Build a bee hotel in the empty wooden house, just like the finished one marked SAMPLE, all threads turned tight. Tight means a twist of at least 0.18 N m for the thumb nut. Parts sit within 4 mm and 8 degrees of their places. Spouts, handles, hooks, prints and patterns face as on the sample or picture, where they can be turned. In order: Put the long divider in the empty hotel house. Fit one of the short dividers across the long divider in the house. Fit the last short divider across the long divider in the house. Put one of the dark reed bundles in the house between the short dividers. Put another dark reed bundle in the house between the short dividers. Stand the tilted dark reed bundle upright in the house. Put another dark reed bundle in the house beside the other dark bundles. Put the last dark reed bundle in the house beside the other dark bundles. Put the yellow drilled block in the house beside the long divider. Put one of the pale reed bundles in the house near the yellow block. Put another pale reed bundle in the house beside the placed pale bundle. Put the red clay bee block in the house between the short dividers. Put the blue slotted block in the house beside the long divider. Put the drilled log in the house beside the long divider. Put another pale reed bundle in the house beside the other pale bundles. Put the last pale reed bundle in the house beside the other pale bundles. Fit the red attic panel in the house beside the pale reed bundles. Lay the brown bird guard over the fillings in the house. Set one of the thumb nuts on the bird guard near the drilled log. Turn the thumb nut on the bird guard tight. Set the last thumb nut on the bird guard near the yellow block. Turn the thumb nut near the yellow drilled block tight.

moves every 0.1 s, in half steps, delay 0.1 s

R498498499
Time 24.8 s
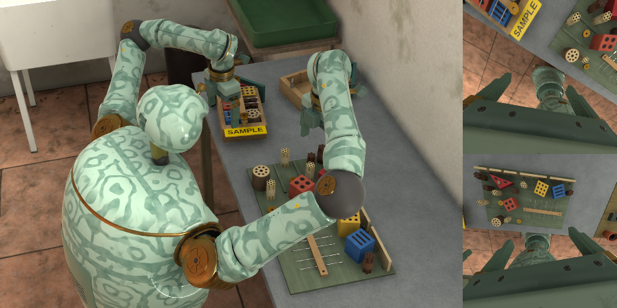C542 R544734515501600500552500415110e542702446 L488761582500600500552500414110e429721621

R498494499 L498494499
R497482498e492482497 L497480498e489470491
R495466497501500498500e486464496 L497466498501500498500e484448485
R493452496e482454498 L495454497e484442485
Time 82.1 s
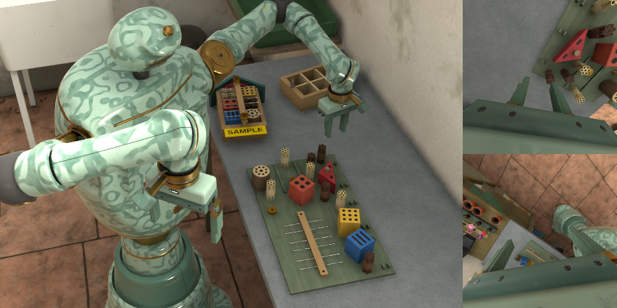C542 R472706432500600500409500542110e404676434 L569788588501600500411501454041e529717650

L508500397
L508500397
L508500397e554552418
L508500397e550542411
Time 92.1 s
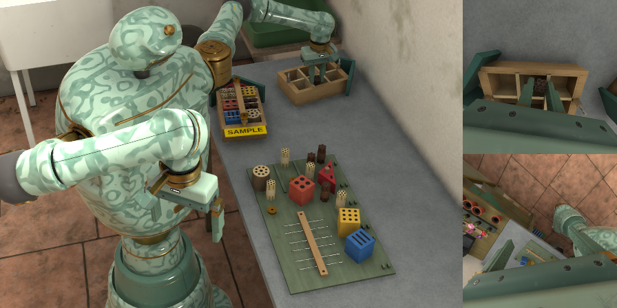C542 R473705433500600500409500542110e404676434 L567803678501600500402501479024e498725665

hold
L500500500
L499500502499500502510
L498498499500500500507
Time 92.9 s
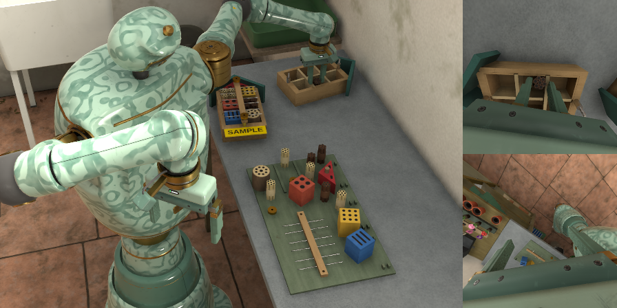C542 R472706432500600500409500542110e404676434 L566803677501600500402501479031e498724665

hold
L500486500
L501472498e492498502
L498452492
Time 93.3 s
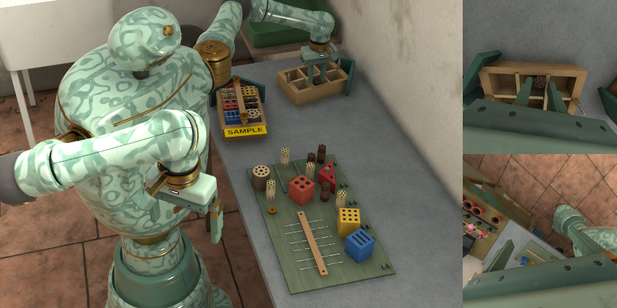C542 R472706432500600500409500542110e404676434 L567801677501600500402501479031e498724665

L498440484500498500511
L496448466500492500500
L496464447499484502500
L495478435499474502500
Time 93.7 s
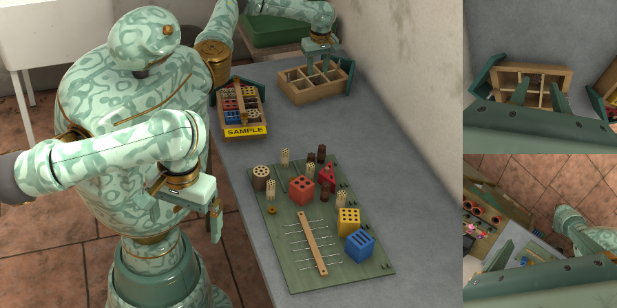C542 R472706432500600500409500542110e404675434 L566790672501600500403501475042e495720666

L494486422500466500500
L494492412498464499500e502480497
L493496402498464499500e511484495
L494500397500464500500e518486495
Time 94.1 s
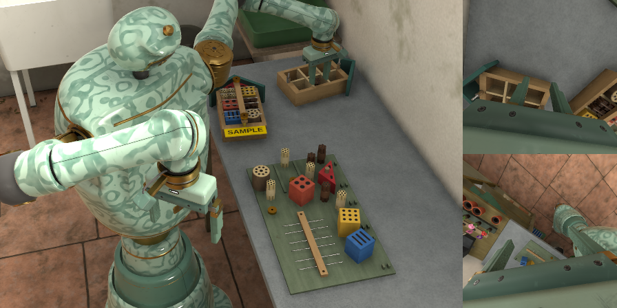C542 R472706432500600500409500542110e404676434 L565787654501600500413501452042e495714665

L494500397499462502500
L494500397497462501500
L494500397497464501500
L494500397498464499500
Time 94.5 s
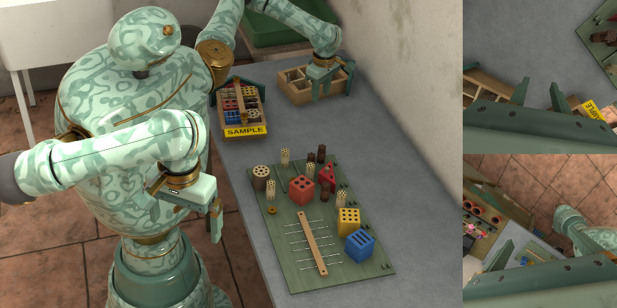C542 R472706432500600500409500542110e404676434 L563787631501600500430501429042e500710663

L494500397498462499500e549506484
L494500400499462502500e555514481
L494502405500464500500e558514478
L494506415498464499500e554518476
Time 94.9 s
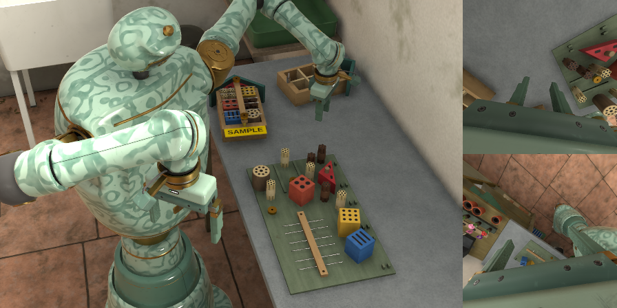C542 R472706432500600500409500542110e404676434 L562787609501600500452501412042e512710659

L495510427498464499500
L496518440500474500500
L496526452499488502500
L497530469497496501500
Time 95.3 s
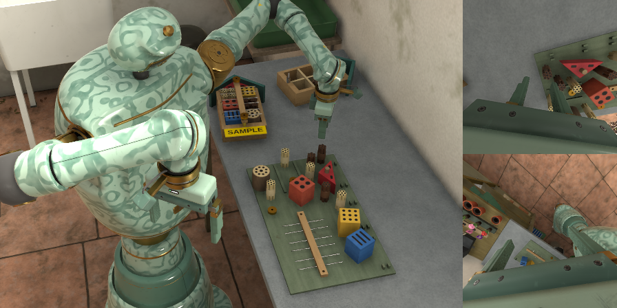C542 R472706432500600500409500542110e404676434 L561791593501600501472501404042e523715654

L499528487
L499514497
hold
hold
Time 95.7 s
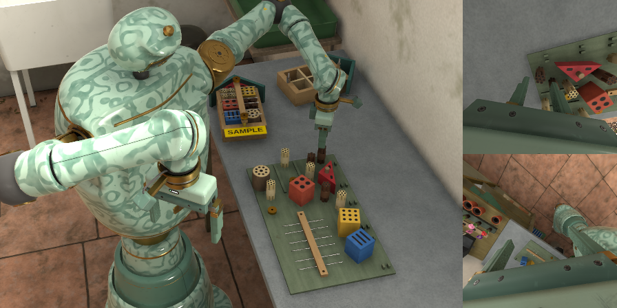C542 R472706432500600500409500542110e404676434 L561795590500600500473500404042e527718651

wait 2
L500508500500498500500
L500516500500496500500
L500524500501496498500
L500528500501496498500
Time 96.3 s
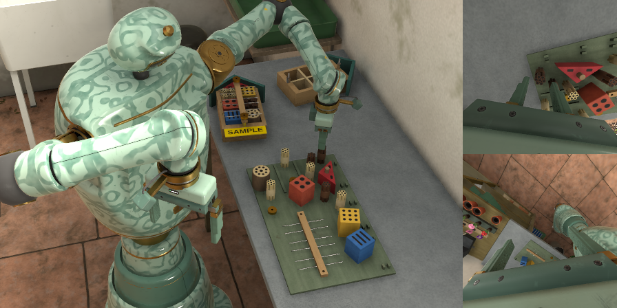C542 R472706432500600500409500542110e404676434 L561797590500600500474500403042e528718651

L497526501500498500500
L498518499
L500508500
hold
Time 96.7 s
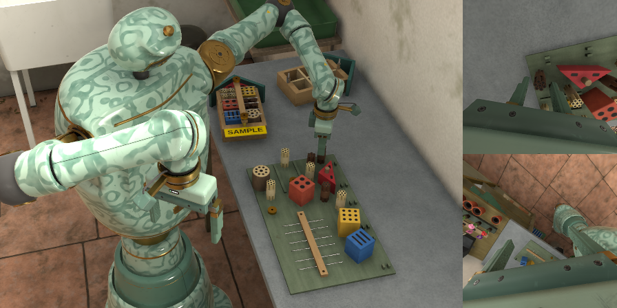C542 R472706432500600500409500542110e404676434 L561802590501600500476500403042e529720650

hold
L499500502500500500478
hold
hold
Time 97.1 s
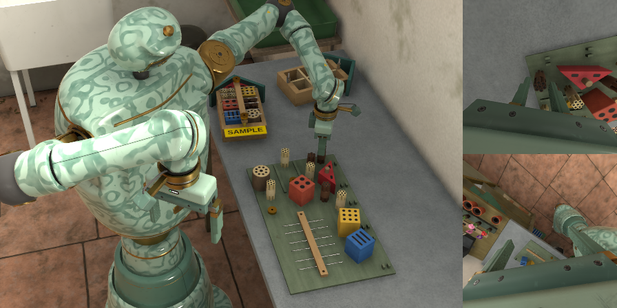C542 R472706432500600500409500542110e404676434 L561803590501600500476500403024e529720650

hold
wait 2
L500486500
L500472500
L498452499
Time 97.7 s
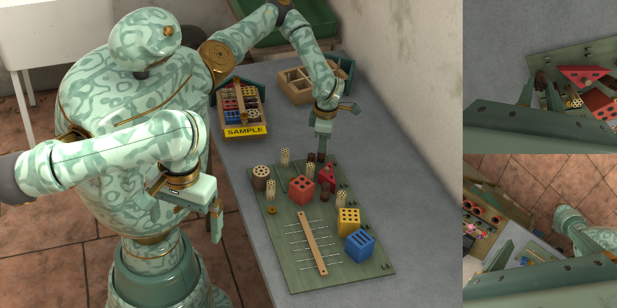C542 R472706432500600500409500542110e404676434 L561801590501600500476500403024e529719650

L498434499
L500424500
L499422504e483492511
L502422526500496500500
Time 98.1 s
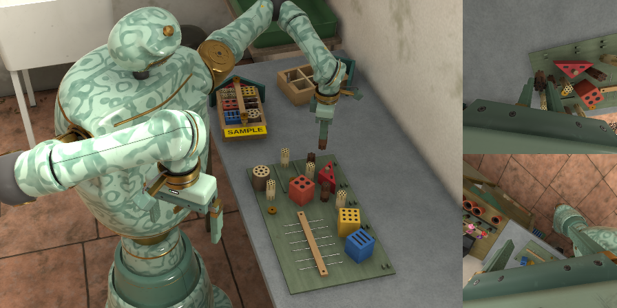C542 R472706432500600500409500542110e404676434 L560786590501600500476500403024e526716652

L505428551500494500500
L506450578499486502500
L508472594499478502500
L509488599502478501500e437480523
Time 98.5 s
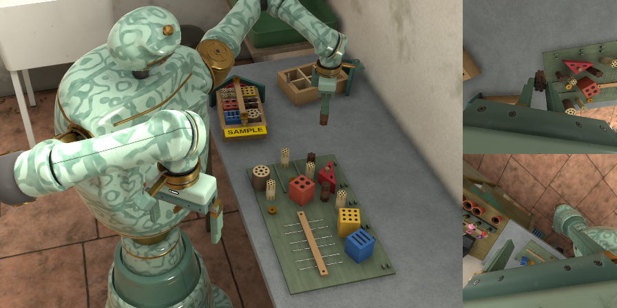C542 R472706432500600500409500542110e404675434 L562773604501600499484499401024e516711658

L509496602503480499500e445490519
L509500602500480500500e450492515
L509500602500480500500e456494512
L509500602503482499500e463498509
